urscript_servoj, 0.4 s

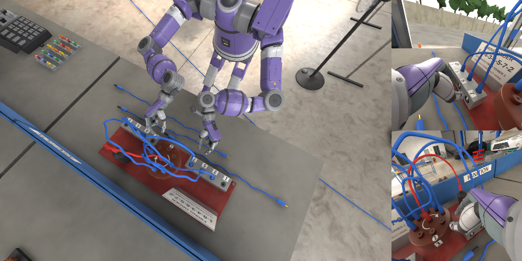R joints 89 20 -64 95 13 -84 124, 658 -5 161, 53 48 -70, 68 -74 1, 11, tips 16 28 124, 15 66 125, 7 43 69, -10 41 61. L joints 77 34 -62 105 3 -104 141, 610 195 96, 68 -8 -73, -17 -98 -5, 12, tips 16 -27 124, 15 -66 126, 7 -43 72, -10 -40 65. Torso joints 436. Base. Camera 819 297 871, -32 -21 -92, -52 85 -1
servoj([1.5479, 0.3429, -1.1237, 1.6613, 0.2273, -1.4602, 2.1642]) # right
rq_move(225) # right
set_thumb([0.016, 0.028, 0.124]) # right
set_index([0.015, 0.066, 0.125]) # right
set_middle([0.007, 0.043, 0.069]) # right
set_ring([-0.010, 0.041, 0.061]) # right
servoj([1.3468, 0.5935, -1.0863, 1.8353, 0.0438, -1.8196, 2.4596]) # left
rq_move(223) # left
set_thumb([0.016, -0.027, 0.124]) # left
set_index([0.015, -0.066, 0.126]) # left
set_middle([0.007, -0.043, 0.072]) # left
set_ring([-0.010, -0.040, 0.065]) # left
set_torso([0.436])
set_base([0.000, 0.000, 0.0000])

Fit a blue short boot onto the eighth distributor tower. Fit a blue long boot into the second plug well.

servoj([1.5335, 0.4967, -1.1602, 1.9945, 0.3045, -1.6801, 2.0945]) # right
rq_move(223) # right
set_index([0.015, 0.065, 0.125]) # right
set_middle([0.007, 0.043, 0.074]) # right
set_ring([-0.010, 0.040, 0.065]) # right
servoj([1.3609, 0.6823, -1.1308, 1.9804, 0.0996, -1.8961, 2.3137]) # left
set_thumb([0.015, -0.027, 0.124]) # left
set_middle([0.006, -0.043, 0.074]) # left
set_base([0.000, 0.000, -0.0001])
